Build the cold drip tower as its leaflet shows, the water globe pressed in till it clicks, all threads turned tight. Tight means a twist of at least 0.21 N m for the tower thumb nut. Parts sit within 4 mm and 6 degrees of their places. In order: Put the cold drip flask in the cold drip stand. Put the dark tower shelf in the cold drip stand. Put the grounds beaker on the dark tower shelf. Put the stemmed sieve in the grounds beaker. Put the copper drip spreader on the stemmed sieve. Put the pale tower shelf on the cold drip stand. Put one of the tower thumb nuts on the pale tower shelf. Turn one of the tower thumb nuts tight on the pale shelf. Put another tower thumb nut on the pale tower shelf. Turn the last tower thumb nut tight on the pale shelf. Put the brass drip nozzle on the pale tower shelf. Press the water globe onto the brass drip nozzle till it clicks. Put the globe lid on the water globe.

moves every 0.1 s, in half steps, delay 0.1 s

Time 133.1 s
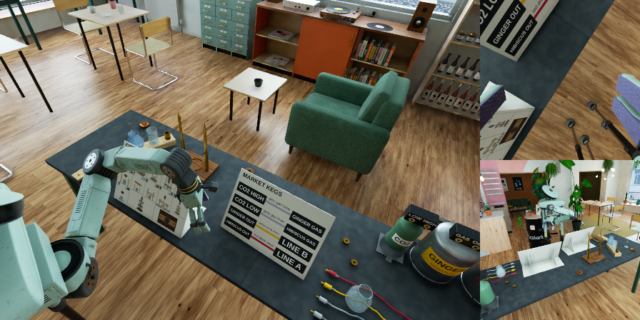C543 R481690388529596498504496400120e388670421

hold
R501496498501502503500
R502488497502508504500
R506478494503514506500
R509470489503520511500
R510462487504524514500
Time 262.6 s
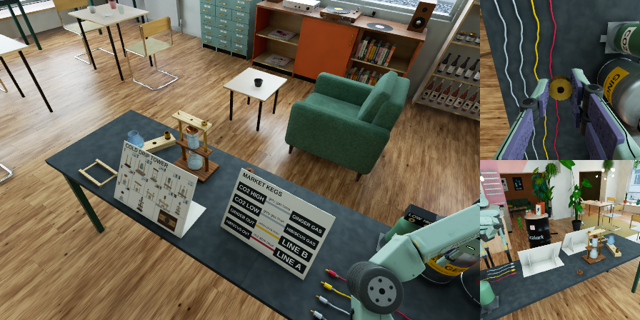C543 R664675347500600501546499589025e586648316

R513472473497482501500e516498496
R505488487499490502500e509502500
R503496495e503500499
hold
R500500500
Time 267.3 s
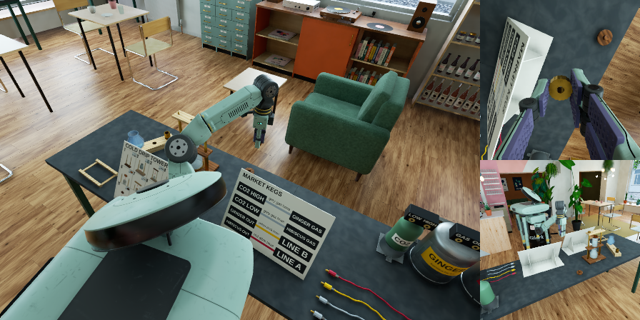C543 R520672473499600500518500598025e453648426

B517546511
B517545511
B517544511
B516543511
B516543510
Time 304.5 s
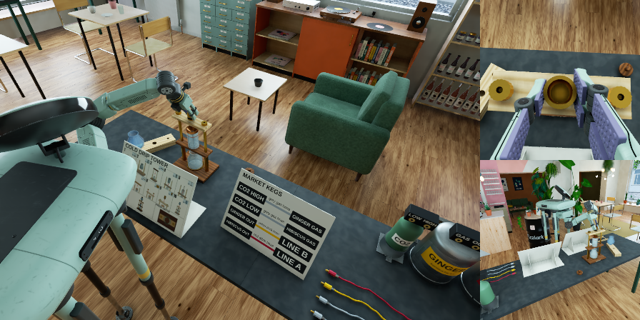C543 R452677518525585547588500453033e355662478

hold
hold
R500502500500500500516
hold
hold
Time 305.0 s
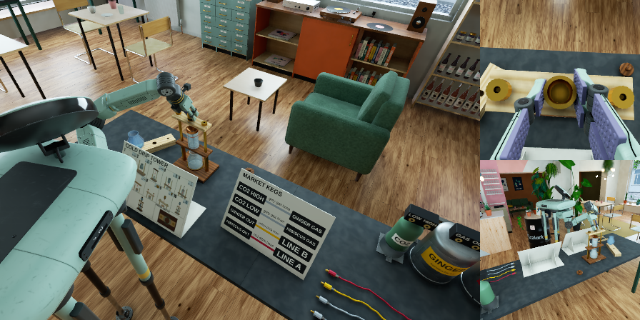C543 R452677518525585547588500453035e355663478

hold
hold
hold
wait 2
R497482494
R491464488500500500540
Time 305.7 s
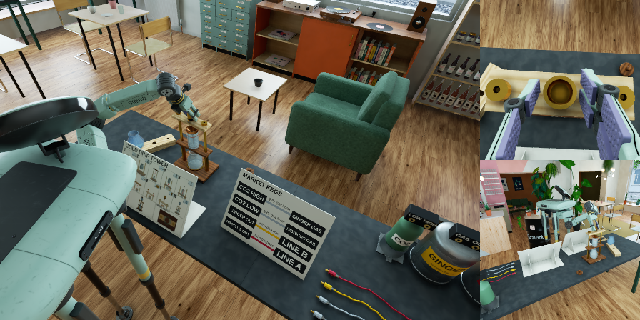C543 R452677518525585547588500453049e355662478

R477446475500498500540e494480487
R456440468500494500540e481480480
R426456476499492502540
R401478492499490502540
R390506511497488501540
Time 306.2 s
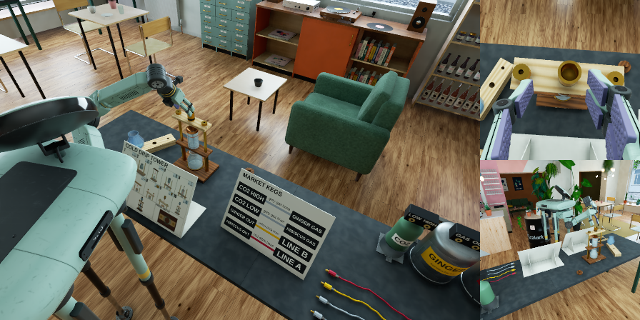C543 R440665512522585548590500457073e347659472

R389524522497488501536
R395540530497488501500
R400550535499488502500
R404560539499488502500e433536452
R411562539497488501500e440532452
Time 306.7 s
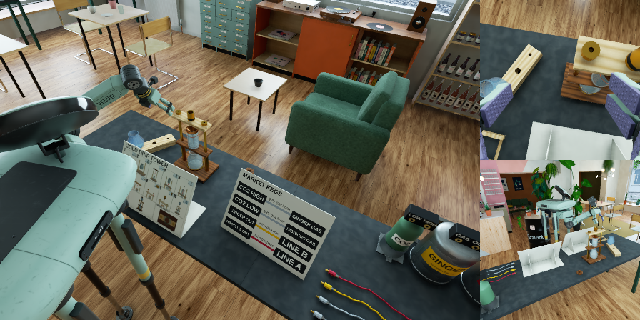C543 R413674518518585549594500466114e328670462

R413568540497488501500
R417570540499488502500
R422574540499488502500
R424576540500488500500
R426580541500488500500
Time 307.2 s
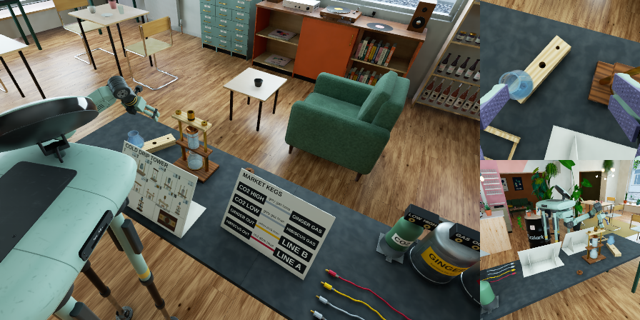C543 R391692528512586549597500477114e317683453

R429582540499488502500
R432582539499488502500
R433584540499488502500
R442578536500490500500
R450570531500490500500
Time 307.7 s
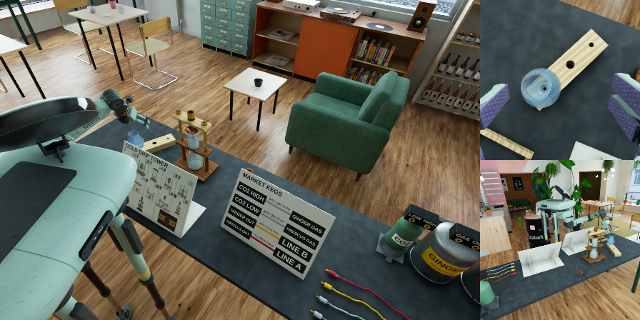C543 R373714539506587549599500487114e312696447

R464550523500492500500
R478532515
R490516506500498500500
hold
hold
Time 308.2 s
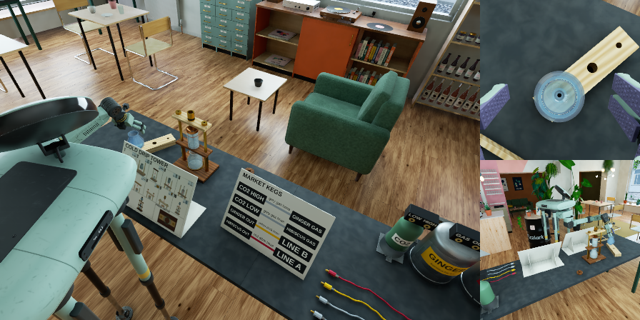C543 R366724543505587549600500491114e311701446

hold
hold
R500514500
R500530500
R498544499
R500552500e500538496
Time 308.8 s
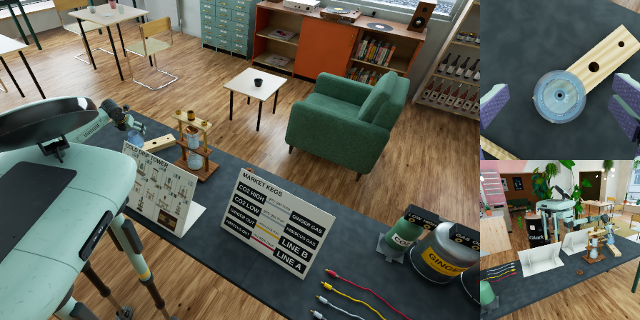C543 R366728543504587549600500491114e310703445

R500556500e498536492
R500558500e500532493
R500556500e499532490
R501552498500500500460
R500542500500500500460
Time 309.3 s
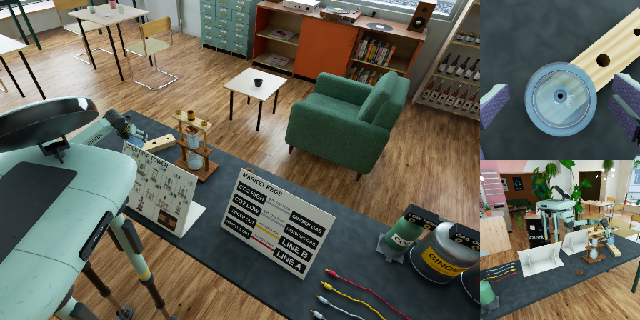C543 R366742543504587549600500491114e310712443

R500528500500500500460
R500514500500500500460
R500506500500500500460
R500500500500500500460
R500500500500500500490
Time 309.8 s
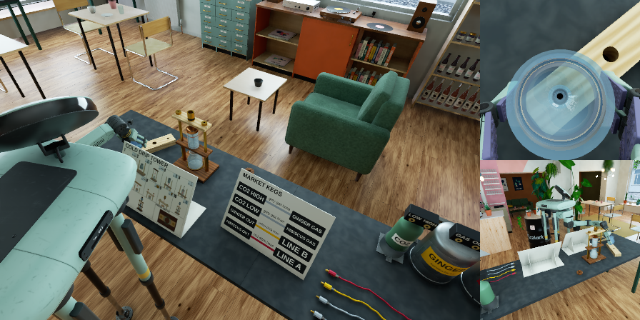C543 R366747543504587549600500491089e310714442

R500500500500500500490
R500500500500500500490
hold
hold
R500484500
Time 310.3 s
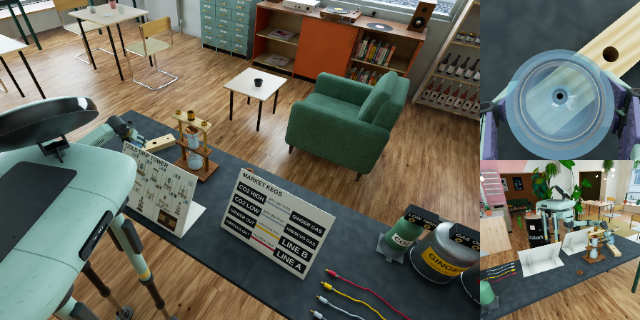C543 R366747543504587549600500491089e310714442

R500464500
R504442498
R512430495500502500500
R527416490500506500500
R540406486500510500500
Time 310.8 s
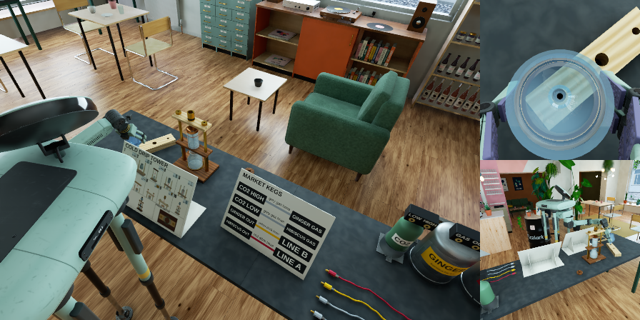C543 R367735542505587549600500490089e311706445

R548404484500510500500
R551404483500510500500
R555406481499510502500
R558402480500510500500
R560404479500510500500
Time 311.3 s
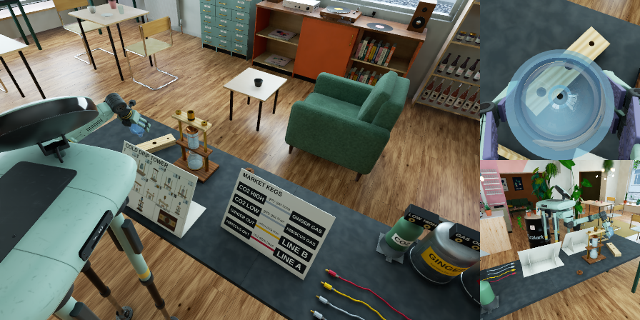C543 R381710538509587548598501481089e315691452

R561406482498510499500
R564408481498510499500
R564412481500510500500e539448532
R567412479502510501500
R568414477500510500500
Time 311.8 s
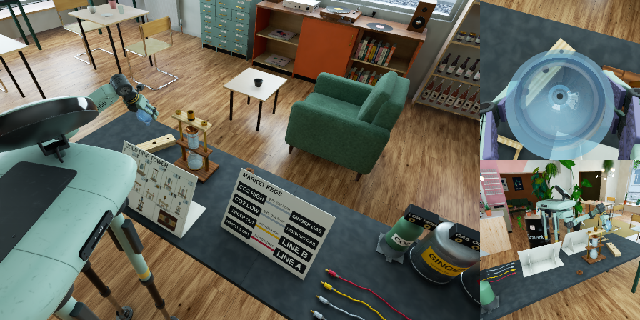C543 R397686533513587547596500472089e325675461

R570416478500510500500
R575418478500510500500
R580420477500510500500
R580428477500510500500
R586432475501510498500
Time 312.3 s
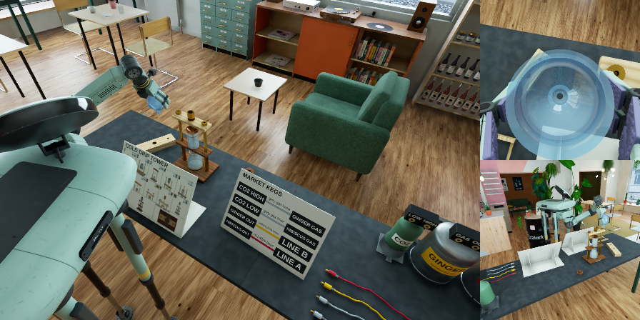C543 R416665527517588545593500464089e340660467

R590440475501510498500
R599452476500510500500e578460521
R602466475500510500500e578468521
R595488478500508500500
R582504482501508498500
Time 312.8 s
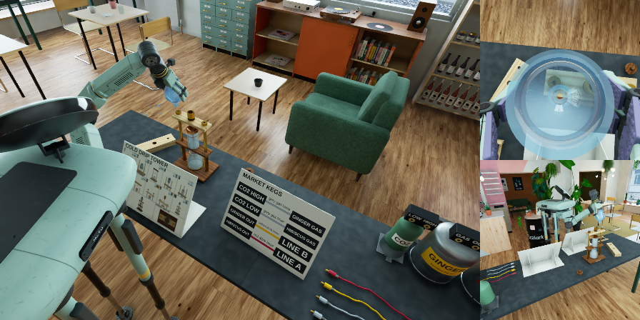C543 R441653521521588543590500456089e359650472

R560514488
R538514494501504498500e524512518
R518508497e513516517
hold
R498500499
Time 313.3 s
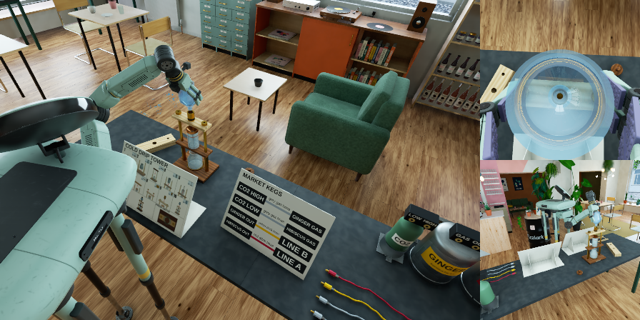C543 R452656519523588542588500453089e365651475

hold
R500500500
R500508500
R500516500
R498518499
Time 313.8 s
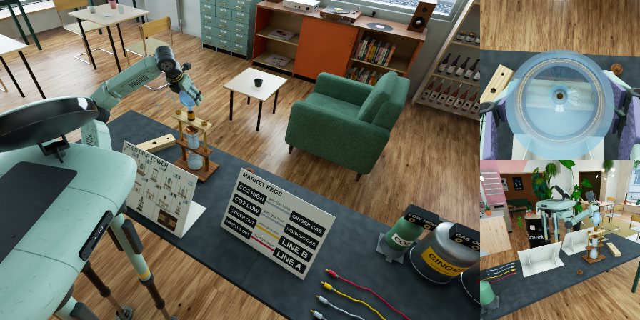C543 R452657519523588542588500453089e364652476

R498516499
R500514500
R500516500
R500518500
R500518500
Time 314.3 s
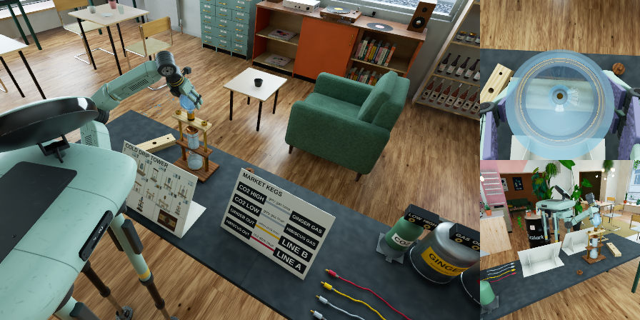C543 R452661519523588543588500453089e362654476

R500516500
R502514501
R502514501500500500500
R502520504
R501524505
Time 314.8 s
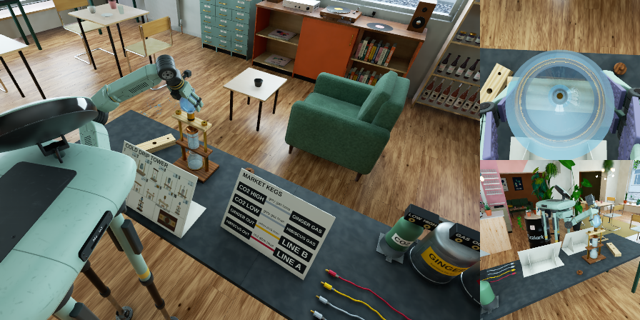C543 R452664519523587543588500453089e361655477

R501526505
hold
hold
R502516504
R501506503
R500496500
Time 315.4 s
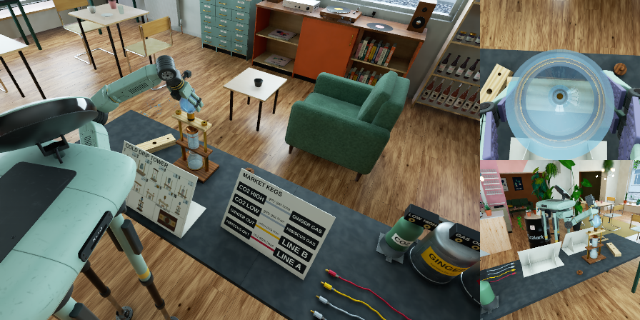C543 R452664519523587543588500453089e361655476

R500490500
R499488497
R499490497
hold
hold
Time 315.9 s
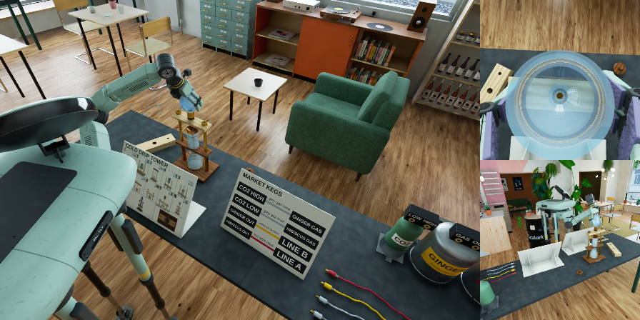C543 R452662519523588543588500453089e362654476

hold
R500506500
R500512500
hold
hold
R500502500500500500520
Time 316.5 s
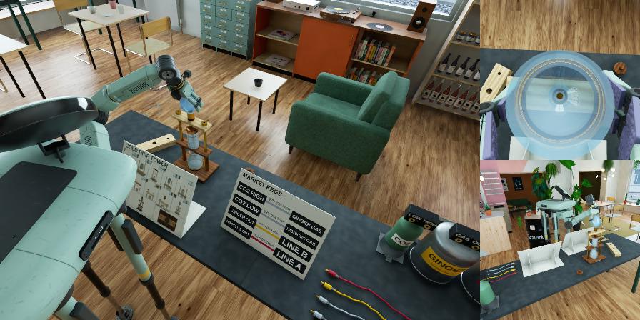C543 R452664519523587543588500453089e361655476

hold
hold
hold
hold
hold
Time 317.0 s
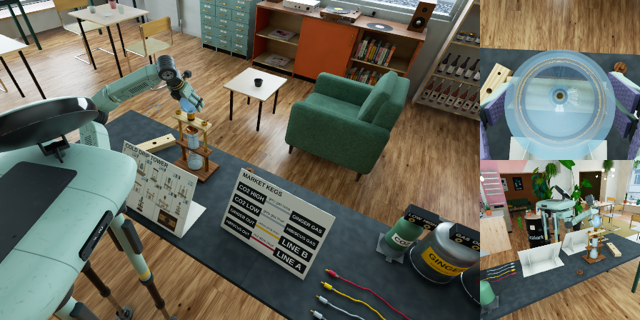C543 R452664519523587543588500453109e361655476

hold
hold
R498486496
R495472493
R492454486
R492444482
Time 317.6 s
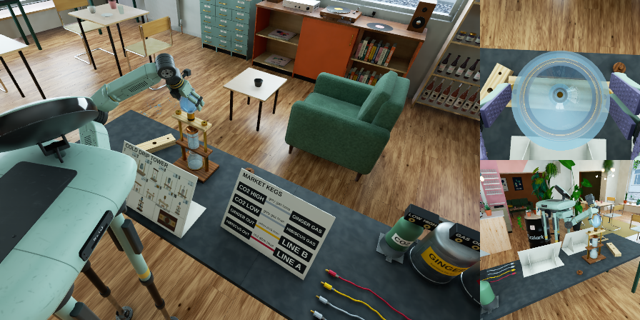C543 R451659517523587543588500453109e362652475

R490434478
R486432476500502500500e512472484
R479440472502504501500e503480486
R477454471502504501460
R479470484500504500460
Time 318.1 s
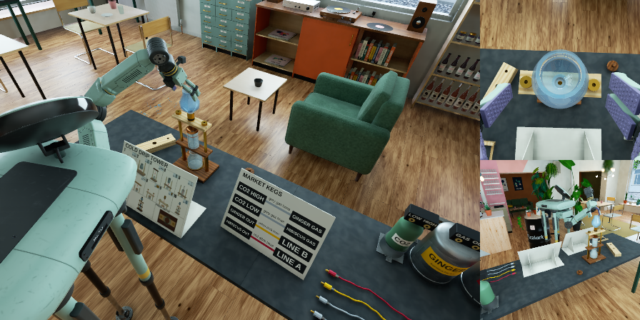C543 R448644511524587543587500451109e363646471

R483480497500504500460
R491490504500502500460
R496496502500500500460
R500498500500500500460
R500500500500500500466
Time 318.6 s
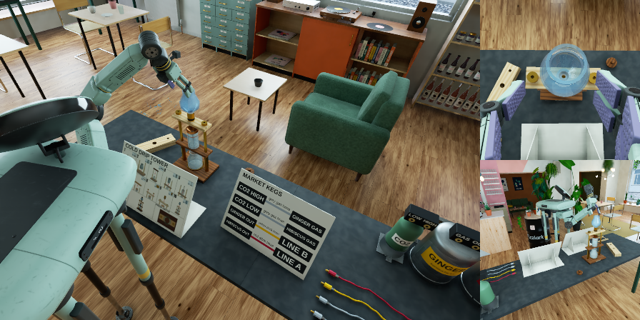C543 R445640510525587542586500449074e362645470

hold
hold
hold
hold
hold
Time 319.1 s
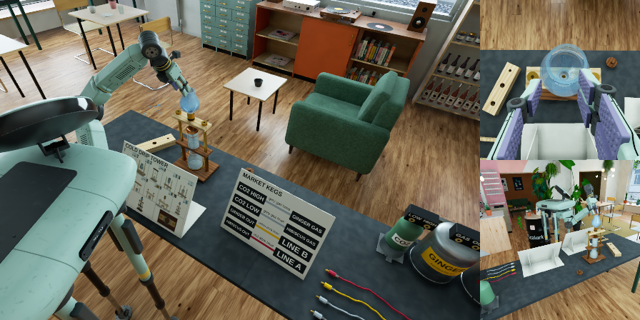C543 R445640510525587542586500449044e362645470

B499498500
B497495501
B496492502
B494489502
B492486502
B490482503
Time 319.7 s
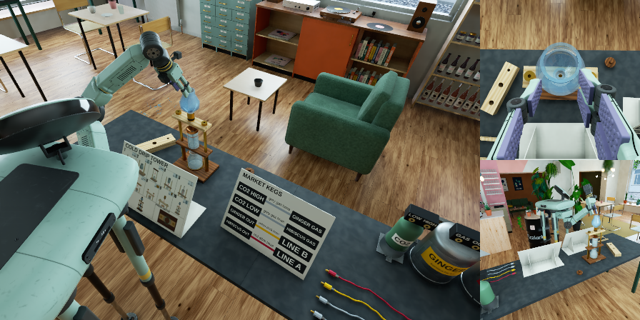C543 R447640508525587542586500450044e365645467

B488479504
B486476505
B485473505
B484470505
B483468506
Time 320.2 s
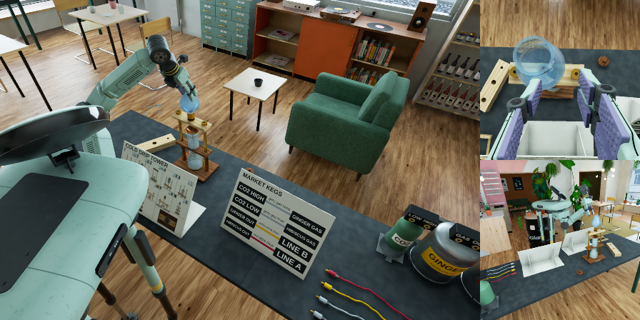C543 R455640500524587543587500451044e375645457

B481465507
B480464507
B478461507
B477459507
B476457508
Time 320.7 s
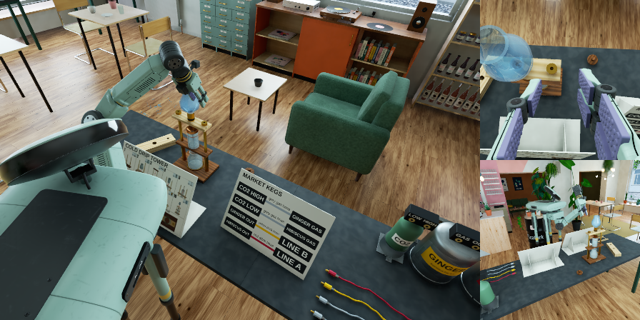C543 R469640489523587543588500453044e390645443

B476457508
B476455508
B475454508
B474453509
B474453509
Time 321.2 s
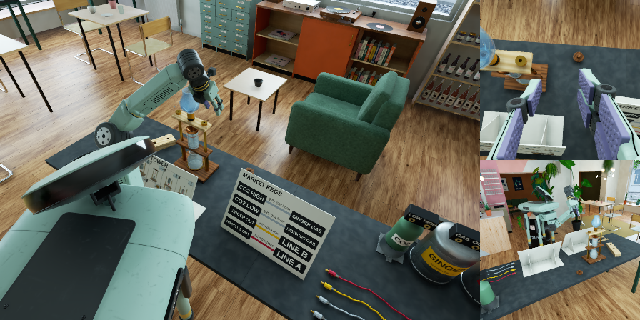C543 R486641475522587544590500456044e408645427

B474453509
B474453509
B474453509
B474453508
B475454508
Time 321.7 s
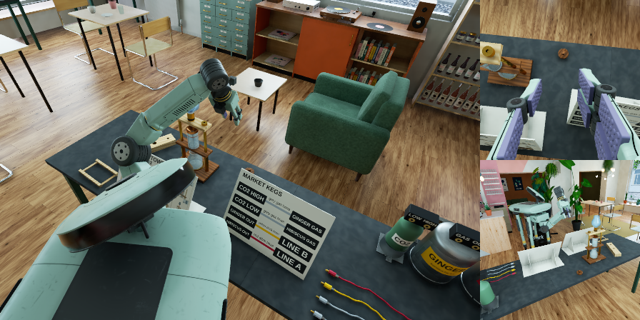C543 R504640461520587545591500459044e427645410

B475454508
B476456508
B476457508
R500500500 B477459508
B479461507
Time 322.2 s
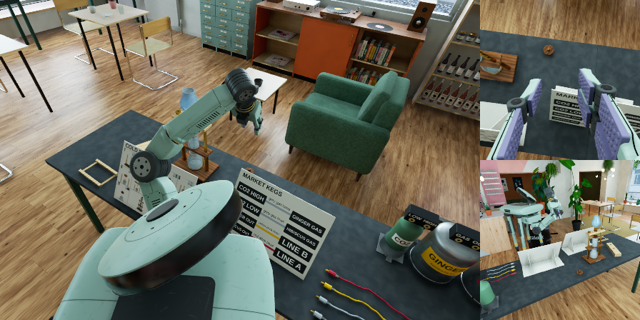C543 R521640448519587545592500462044e446645396

B480463507
B480464507
B482467506
B483470505
B485472505
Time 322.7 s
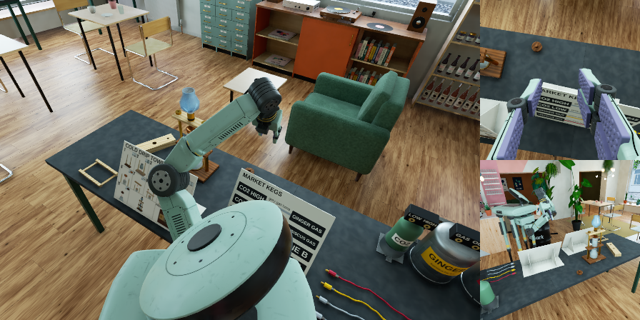C543 R535640438518587546593500464044e461645385

B486475505
B488478504
B489482504
B492485503
B493488502
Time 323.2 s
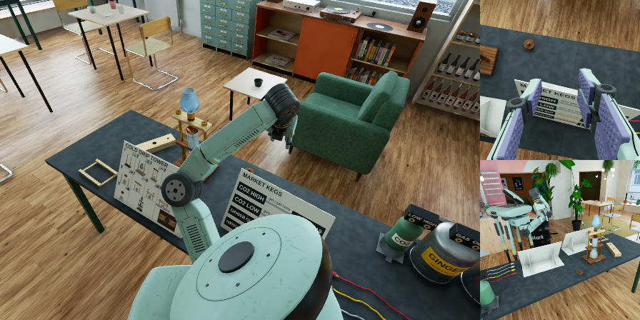C543 R544640432517587546594500465044e470645378

B495491501
B497494501
hold
hold
hold
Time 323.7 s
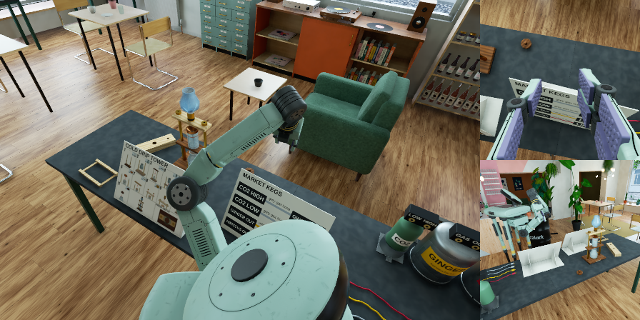C543 R547640431517587546594500466044e473645376

hold
hold
R499514511500502500500
R497532526500504500500
R492552546500506500500
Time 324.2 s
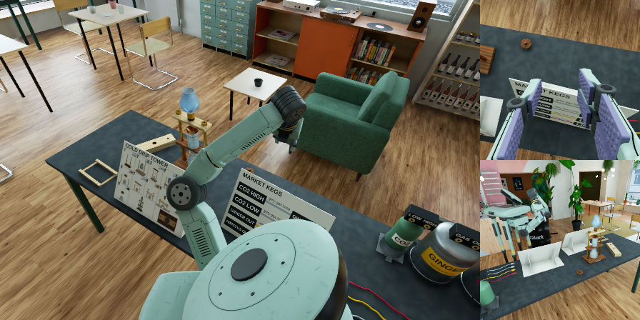C543 R547642432517587546594500465044e472647377

R490564561501510498500
R489574572501512498500
R489578579503512499500
R489580584503512499500
R489580584501512498500
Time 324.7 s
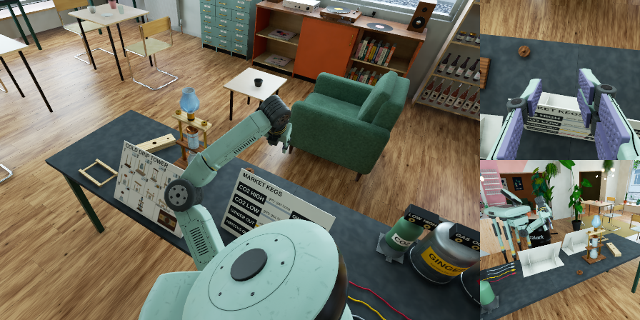C543 R544660449522587545590500456044e468661384

R486580584501512498500
R486582584503512499500
R485580583503512499500e503564527
R485582583503514499500e507564527
R486582582503512499500e507556520
